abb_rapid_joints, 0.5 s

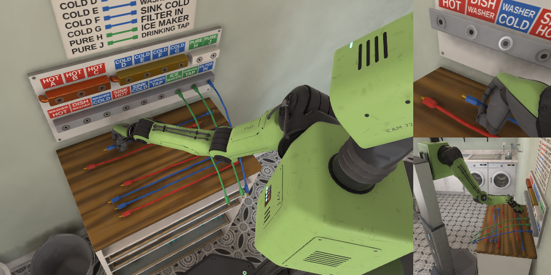R joints 18 19 56 -38 56, 582 -371 888, 24 19 -95, 65 -76 1, 0, tips 17 36 106, 19 52 108, 7 44 66, -10 41 58. Torso joints 920. Base. Camera 269 264 1904, -1 -60 -80, -98 -16 13
MoveAbsJ [17.9,18.8,56.1,-37.5,55.6], vmax, fine, tool0;
g_MoveTo 0.0;
Set_thumb [17.0,35.8,106.4];
Set_index [19.1,52.5,108.0];
Set_middle [6.8,43.8,65.9];
Set_ring [-10.0,41.3,58.3];
Set_torso [919.6];
Set_base [0.0,0.0,0.0];

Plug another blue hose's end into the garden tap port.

MoveAbsJ [16.9,19.2,59.6,-40.1,56.0], vmax, fine, tool0;
Set_thumb [19.1,48.9,99.3];
Set_index [21.1,40.4,99.8];
Set_middle [6.8,44.8,62.5];
Set_ring [-10.0,42.6,55.6];
